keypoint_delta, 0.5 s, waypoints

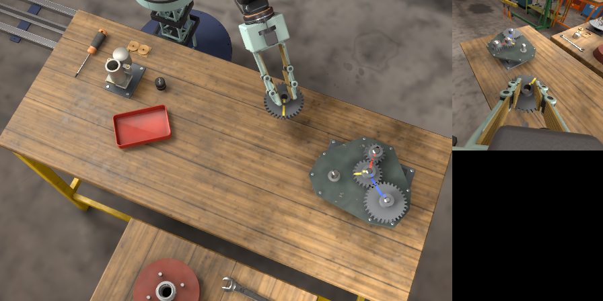R 112 1455 747, 30 67 -67, -91 0 -41, 37. Camera 1604, -4 93 36, 100 5 0

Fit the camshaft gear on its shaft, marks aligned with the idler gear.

R510494383552498582608497550
